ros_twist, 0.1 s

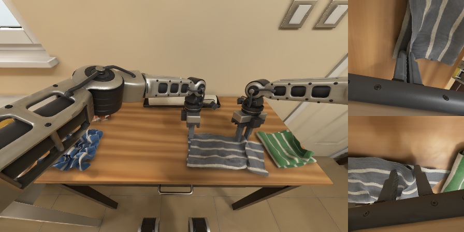R 416 -288 825, -29 -1 -96, 22 -97 -6, 30. L 431 -73 824, -31 0 -95, -95 7 31, 2. Base. Head 0 46. Camera 121 0 1259, 70 0 -72, 0 -100 0

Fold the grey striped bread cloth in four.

right_twist: {linear: {x: 0.000, y: -0.011, z: 0.017}, angular: {x: 0.00, y: 0.00, z: 0.00}}
right_gripper: {position: 0.030}
left_twist: {linear: {x: 0.000, y: 0.000, z: 0.000}, angular: {x: 0.00, y: 0.00, z: 0.00}}
left_gripper: {position: 0.000}
cmd_vel: {linear: {x: 0.000, y: 0.000}, angular: {z: 0.00}}
head: {pan: 0.00, tilt: 0.00}
